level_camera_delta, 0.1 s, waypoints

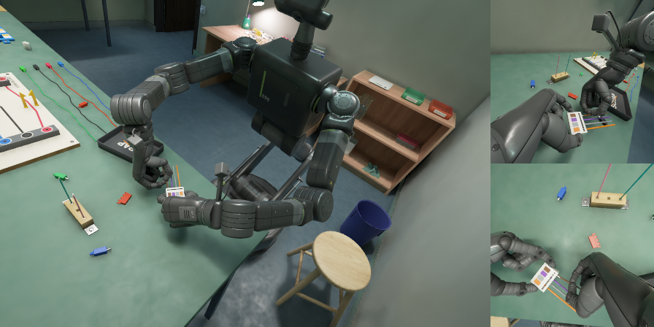R -91 545 465, 76 64 11, -58 74 -34, 0, tips 17 40 106, 19 52 108, 6 43 65, -9 40 58, -21 40 52. L -60 528 410, -24 59 77, 93 -8 35, 27, tips 13 -17 124, 16 -73 126, 7 -45 62, -10 -43 56, -22 -42 50. Base. Camera 597, 16 66 73, 97 -24 0

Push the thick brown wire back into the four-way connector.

R502499500502505501501t503519487i504482487m500501498r500500499l500500500 L501500500495500499485t502482497i502518496m500500500r500499499l500499500 B500500500
